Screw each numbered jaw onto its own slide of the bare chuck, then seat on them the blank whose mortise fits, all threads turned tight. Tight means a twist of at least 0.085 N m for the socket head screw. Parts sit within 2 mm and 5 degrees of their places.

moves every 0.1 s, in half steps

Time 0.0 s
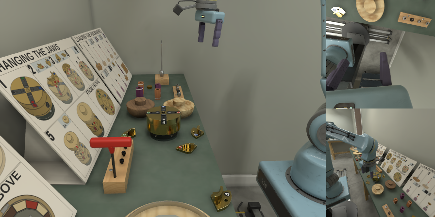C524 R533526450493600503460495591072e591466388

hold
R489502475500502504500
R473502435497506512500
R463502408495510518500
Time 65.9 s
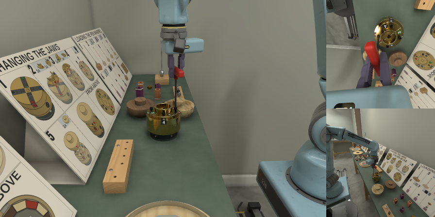C524 R508543403500600500402500478015e584468385

R500502508500606500500
R502502508500606502500
R502502506500604500500
R504502506500604500500
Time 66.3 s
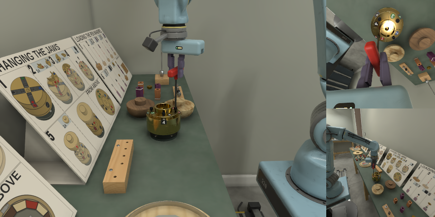C524 R508543404500600500416500554015e584468384

R504502504500604500500
R506502504500604500500
R506502502500604500500
R506502500500600500500
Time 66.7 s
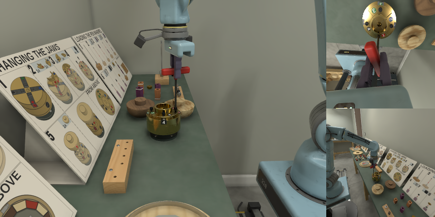C524 R509543405500600500477500597015e584467383

R506502500500600500500
R506502498500598500500e506498500
R504502498500566500500
R502502500500526500500
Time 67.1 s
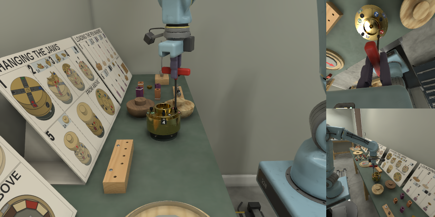C524 R511543405500600500541500591015e585467382

hold
hold
R500494500500494500500
R500490500500482500500
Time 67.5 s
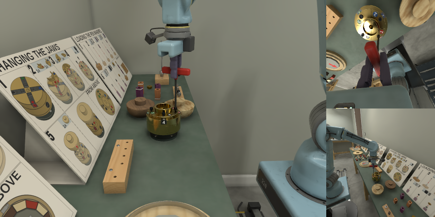C524 R511543405500600500542500591015e585467382

R498490500500452500500
R494494500500420500500
R492496500500404500500
R494498500500398500500
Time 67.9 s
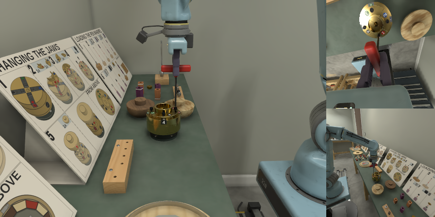C524 R510541405500600500491500600015e585467382

R494500498500398500500
R494500496500398500500
R494500496500398500500
R496500496500398500500
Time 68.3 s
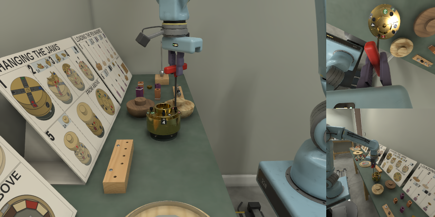C524 R509541404500600500431500572015e584467383

R498500496500398500500
R498500494500398500500
R498500492502398500500
R500500492502400500500e504500508
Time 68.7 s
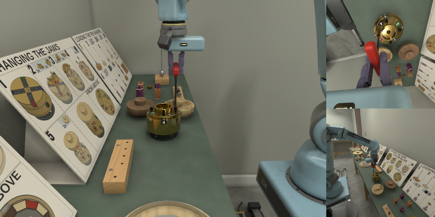C524 R508541403500600500400500495015e584467384

R502498494500398498500
R504500496500398498500
R504500494500398500500
R506500494500398500500
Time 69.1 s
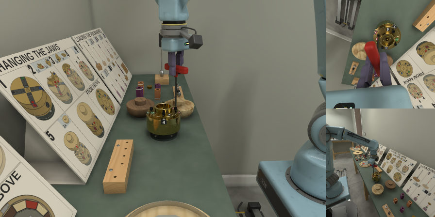C524 R509541402500600500432500427015e585467385

R506500496500400500500
R506500498500400500500
R506498500500402500500
R506498500500402500500
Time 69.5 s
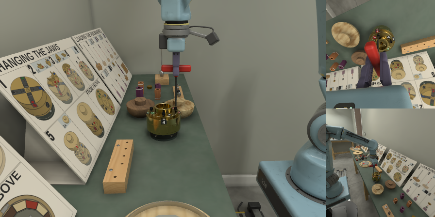C524 R510541401500600500500500400015e586467385

R506500500500402500500
R506500502500402500500
R504500504500402500500
R504500504500402500500
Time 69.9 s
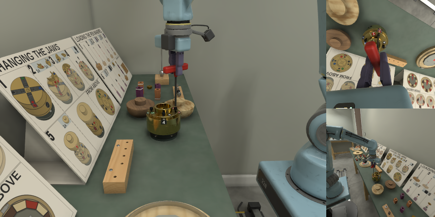C524 R511541402500600500567500426015e588467385

R504500506500402500500e505500510
R504500506500402500500
R502502506500402500500
R500502504498404500500
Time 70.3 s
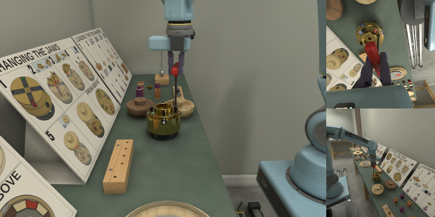C524 R512541403500600501600500490015e588467387

R500502506498436500500
R500500502500474500500
hold
R500500500
